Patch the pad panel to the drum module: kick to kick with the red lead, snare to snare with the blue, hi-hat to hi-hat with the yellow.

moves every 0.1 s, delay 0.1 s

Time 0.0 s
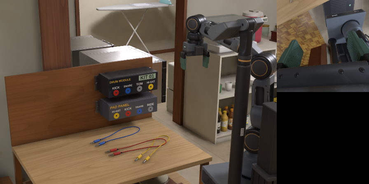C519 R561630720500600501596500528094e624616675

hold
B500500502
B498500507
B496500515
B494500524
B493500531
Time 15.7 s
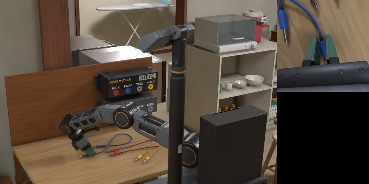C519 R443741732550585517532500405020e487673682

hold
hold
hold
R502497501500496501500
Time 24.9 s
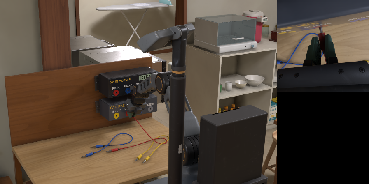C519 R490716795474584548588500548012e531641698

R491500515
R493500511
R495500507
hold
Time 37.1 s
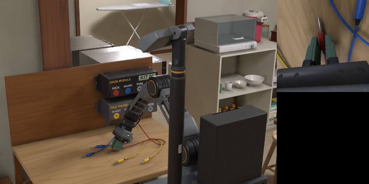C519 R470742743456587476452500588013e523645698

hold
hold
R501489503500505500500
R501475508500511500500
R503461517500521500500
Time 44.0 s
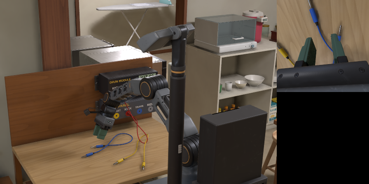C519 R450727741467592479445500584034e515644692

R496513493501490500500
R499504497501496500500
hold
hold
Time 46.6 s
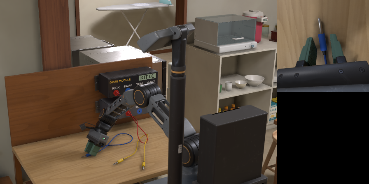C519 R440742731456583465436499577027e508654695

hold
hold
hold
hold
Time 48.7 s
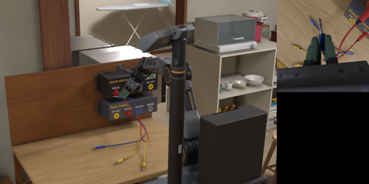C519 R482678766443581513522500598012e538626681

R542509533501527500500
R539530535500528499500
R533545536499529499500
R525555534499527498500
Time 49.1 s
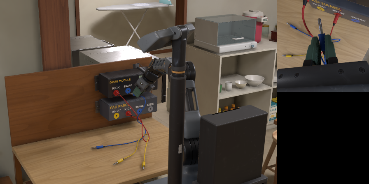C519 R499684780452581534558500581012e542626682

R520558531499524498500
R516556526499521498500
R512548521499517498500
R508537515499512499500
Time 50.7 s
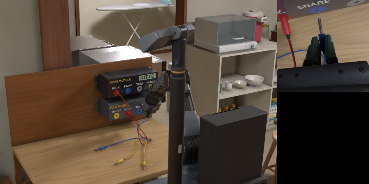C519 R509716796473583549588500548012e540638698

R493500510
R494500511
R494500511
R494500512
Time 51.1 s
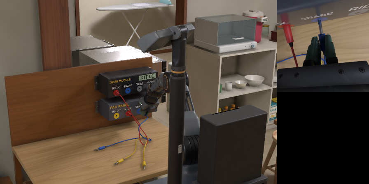C519 R507716801473582550588500548012e539641700

R493500512
R493499513
R493499513
R492500514
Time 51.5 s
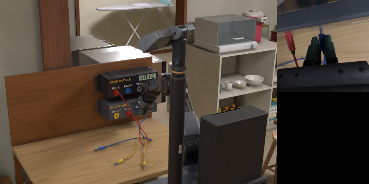C519 R505716804473583548588500548012e537645703

R495500510
hold
hold
hold
R499500503
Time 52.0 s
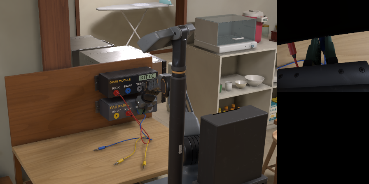C519 R504716806473584548588500548012e537647705

R501500499
R501500498
R501501498
hold
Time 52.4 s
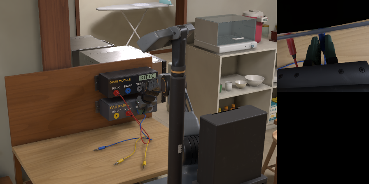C519 R504716806473582550588500548012e537645704

hold
R500500500500500500500
hold
hold
hold
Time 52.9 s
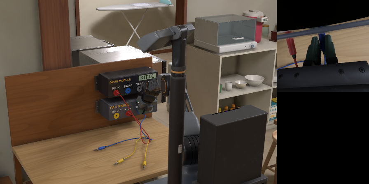C519 R504716806473582550588500548012e537646704

R500500500500500500522
hold
hold
hold
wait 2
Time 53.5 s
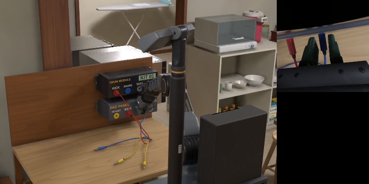C519 R504716806473582550588500548028e537646704

R501497497499499500500
R504490489499495499500
R507482479499490499500
R508478467498484498500
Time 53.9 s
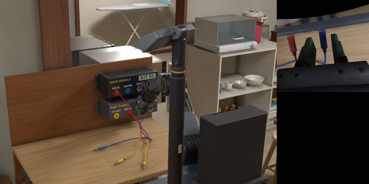C519 R504714804472583549586500550034e538644703

R505480456497478498500
R500487445497473497500
R494495438496470497500
R486502435496468496500
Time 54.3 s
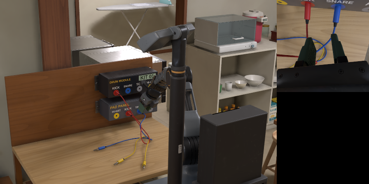C519 R506707786462585536568499573034e542633692

R477508439497467496500
R466513447498467496500
R457517457499466496500
R450520468499466496500
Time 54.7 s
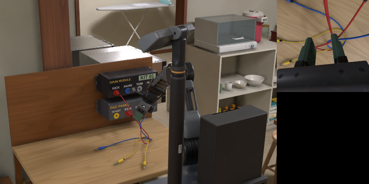C519 R497709762455589513528500596034e541627683

R445524477499465496500
R446528486500465496500
R451530493500467497500
R460529498500470498500
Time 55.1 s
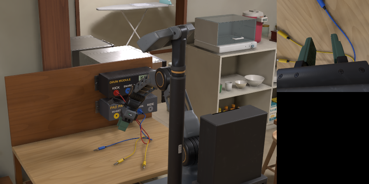C519 R475719752460591491478500598034e529634689

R471525501500475500500
R480520502500481501500
R488514502500488500500
R495506501500495500500
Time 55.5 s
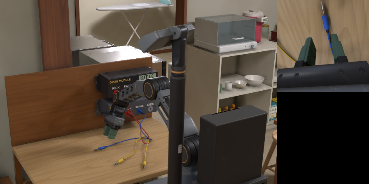C519 R461730752468592477443501582034e518648698

hold
hold
R493507496498501504500
R486514493496502507500
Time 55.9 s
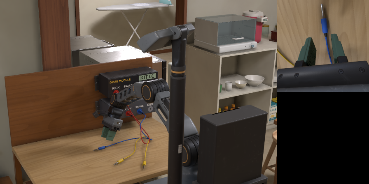C519 R460731752469592476440501580034e517651699

R485520493495502507500
R489520495497502505500
R494518497498501503500
R497514498499500502500
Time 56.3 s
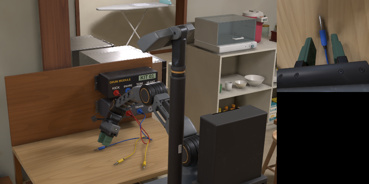C519 R455739749461587472442500581034e515655701

hold
R501502500
hold
R501501500500500500466
hold
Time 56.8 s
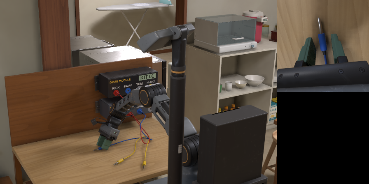C519 R454742749459586471441499581034e514657702

hold
hold
hold
hold
hold
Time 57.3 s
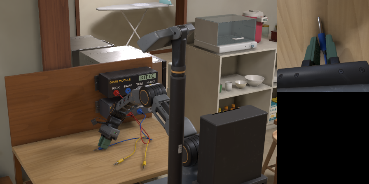C519 R454742749459586471441499581014e514657702

hold
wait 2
R500490498500505499500
R501476497501510499500
R505459498502518499500
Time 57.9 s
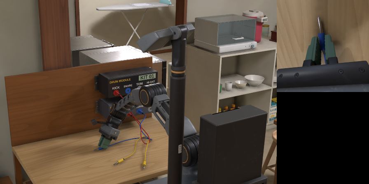C519 R454741749459587472444500583013e515655701

R512449501501525498500
R521445506500529499500
R529444511500530500500
R535445515499530501500
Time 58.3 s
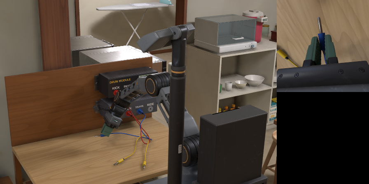C519 R459721749453588488474499597013e522639691

R538447517499530501500
R539449518500530501500
R540450520500531501500
R540453524500533501500
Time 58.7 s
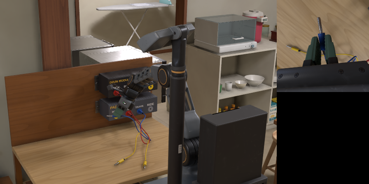C519 R475699756451587510518499598013e534626680

R538459529500534501500
R532471535500533500500
R524485540500531499500
R513500542500527499500
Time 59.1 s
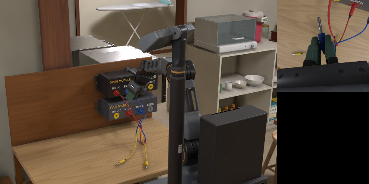C519 R491681767460586532562500579013e541622674

R505508542500524499500
R500511536499518499500
R497510527499513500500
R498506514500507500500
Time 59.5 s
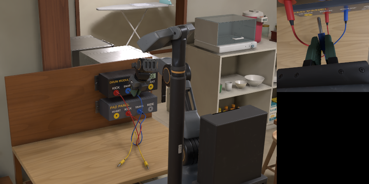C519 R495682784474587543585500553013e537628684

R499502504
hold
hold
hold
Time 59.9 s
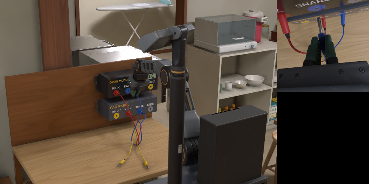C519 R494684787476587544588500548013e536630687

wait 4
R497500504
R495500508500499501500
R494500510
R494500511
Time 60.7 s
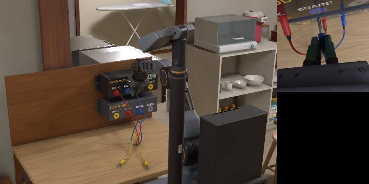C519 R493684789476587544588500548013e535631688

R493500511
R493500512
R493500511
R493499512501500500500
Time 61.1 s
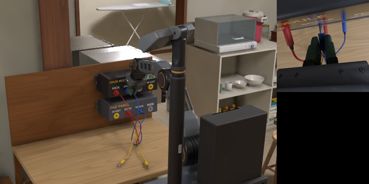C519 R491684793476587544588500548013e533636693

R492499513
R491500515
R493500511
hold
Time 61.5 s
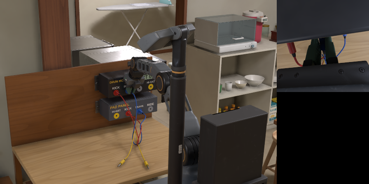C519 R489684797476587543588500548013e531640697

hold
R498500502
R500500499
R501500498
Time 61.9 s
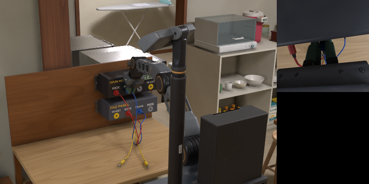C519 R489684797476587543588500548013e531640697

hold
hold
R500500500
hold
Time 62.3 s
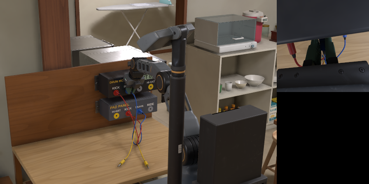C519 R489684797476586544588500548013e532639696

hold
hold
R500500499500500500522
hold
hold
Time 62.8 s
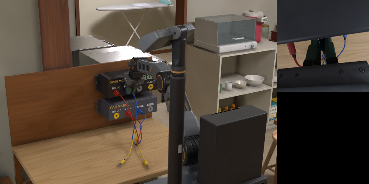C519 R489684797476586544588500548013e532639696

hold
hold
hold
R500499500
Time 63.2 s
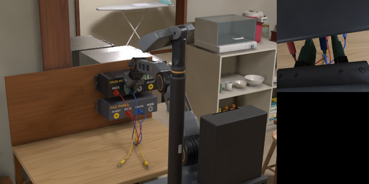C519 R489684797476586544588500548035e532639696

R503495492500497500500
R507490482499493500500
R510488470499486499500
R511492460499478498500
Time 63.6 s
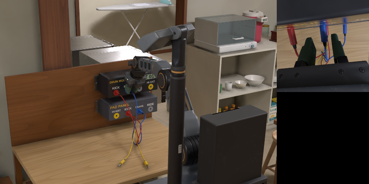C519 R490681792473587542584500554035e533636693

R508502452499472498500
R504514448498469499500
R499527447498466498500
R497534450498465498500
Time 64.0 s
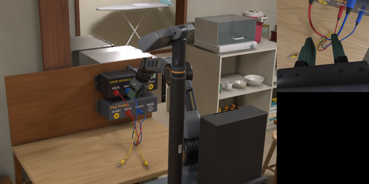C519 R493684772461588527556499583035e539626681

R496541450498464498500
R495543451498464498500
R495545451499463498500
R495546452500463498500
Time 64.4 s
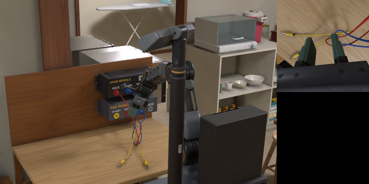C519 R491701751456590503506500600035e540624677

R496545453500464498500
R497543454501465498500
R497541458501467498500
R498535464501472498500
